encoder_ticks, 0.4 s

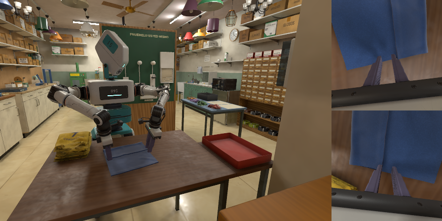R joints 99 20 -119 66 -54 80 -51, 498 -127 843, -29 11 -95, 95 -2 -30, 28. L joints 93 13 -109 54 119 -87 -54, 521 101 843, -30 -10 -95, -95 2 30, 28. Torso joints 319. Base. Camera 1370 -261 1306, -85 48 -24, 49 87 0
3179,2271,692,2799,1434,2956,1462,28,3106,2196,802,2657,3402,1055,1432,28,319,0,0,2048

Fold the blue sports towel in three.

3158,2221,704,2668,1405,2955,1403,31,3091,2137,818,2519,3363,1060,1366,31,319,0,0,2048
